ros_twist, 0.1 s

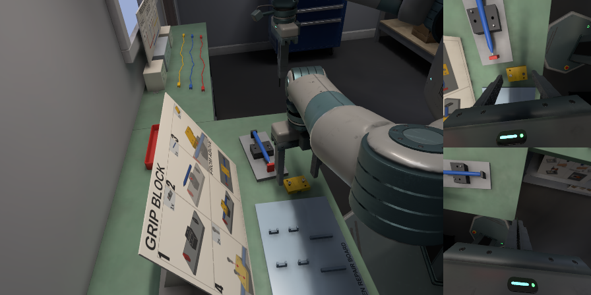R 537 -133 151, 0 0 -100, 32 -95 0, 3. L 473 221 41, 0 0 -100, -91 -41 0, 82. Base. Camera 498 778 597, 22 -74 -64, -97 -21 -9

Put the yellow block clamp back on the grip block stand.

right_twist: {linear: {x: 0.000, y: 0.000, z: 0.000}, angular: {x: 0.00, y: 0.00, z: 0.00}}
right_gripper: {position: 0.000}
left_twist: {linear: {x: 0.002, y: 0.001, z: -0.043}, angular: {x: 0.00, y: 0.00, z: 0.00}}
left_gripper: {position: 0.082}
cmd_vel: {linear: {x: 0.000, y: 0.000}, angular: {z: 0.00}}
